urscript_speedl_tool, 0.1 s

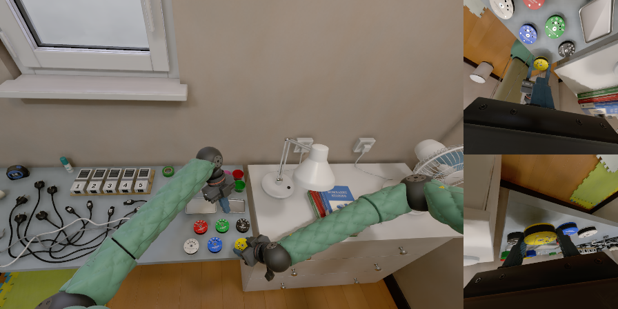R 101 868 367, -43 76 48, -74 0 -67, 59. L 29 714 433, 32 89 -32, 71 0 70, 0. Camera 1719, 5 70 71, 100 -7 0

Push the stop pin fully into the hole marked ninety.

speedl(in_tool([0.062, -0.005, 0.064, -0.09, 0.00, -0.08]), a=5) # right
rq_move(152) # right
speedl(in_tool([0.000, 0.000, 0.000, 0.00, 0.00, 0.00]), a=5) # left
rq_move(254) # left
